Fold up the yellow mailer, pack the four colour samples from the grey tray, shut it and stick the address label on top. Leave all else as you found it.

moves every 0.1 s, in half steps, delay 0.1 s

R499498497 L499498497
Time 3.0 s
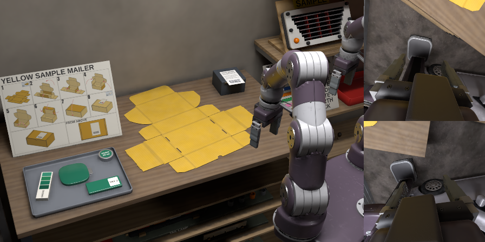C537 R653734618500600500571500570094e653644557 L576746556500600500572500569094e582648500

R499494497 L499494497
R499482497e500484500 L499484497e500484500
R500466496e500468500 L500468496e500468500
R500452496e501456498 L502454496e501456498
R502444496e500456496 L502446496e502454496
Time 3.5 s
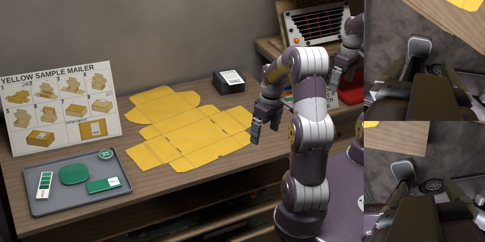C537 R653730618500600500571500570094e653641557 L576742556500600500572500569094e582645500

R501446498e501454498 L499446497e500454496
R499452497e500456500 L499452497e500456500
R499456497e500456500 L499456497e500456500
R499454497e500456500 L499456497e500456500
R500454496e500456500 L499456497e500456500
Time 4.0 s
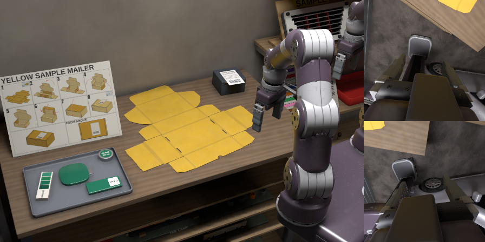C537 R653717618500600500571500570094e653629557 L576729556500600500572500569094e582633499

R500456496e500458500 L500456496e500456500
R500456496e500458500 L500456496e500456500
R499462497e501458503 L502462496e500458504
R499474497e499466506 L501476498e499468506
hold
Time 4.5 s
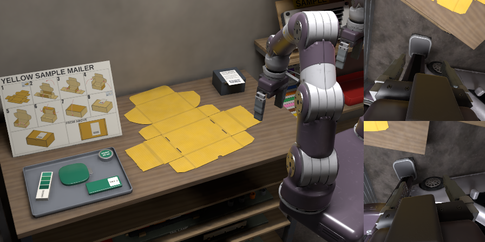C537 R653706618500600500571500570094e653618557 L576718556500600500572500569094e582622500

hold
hold
hold
hold
B502499499
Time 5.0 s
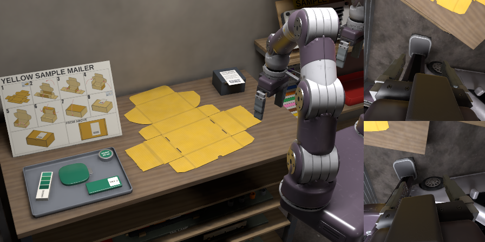C537 R653706618500600500571500570094e653616557 L576718556500600500572500569094e582620500

B511497493
B525493484
B539489475
B549486469
B555484466
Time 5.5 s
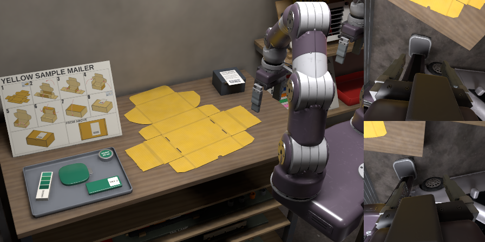C537 R655705626500600501575500566094e651616565 L575718568500600501576500565094e578620511

B556483466
B552485468
B543487472
B530491480
B516496490
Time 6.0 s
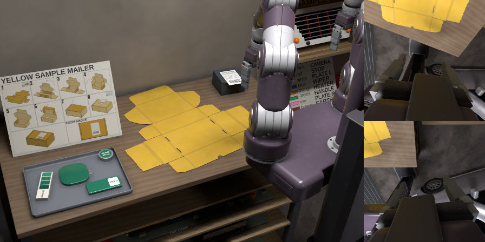C537 R658706649500600500582500557094e648615587 L572718601500600500582500557094e569620541

hold
L498496489
hold
hold
hold
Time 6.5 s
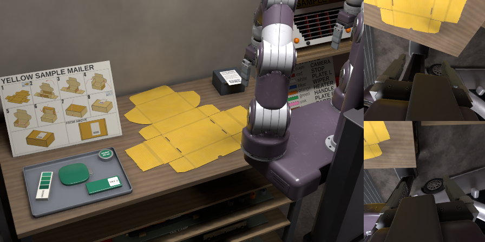C537 R658705649500600501583500556094e648615589 L572718601500600501583500556094e568620546

hold
hold
hold
hold
hold
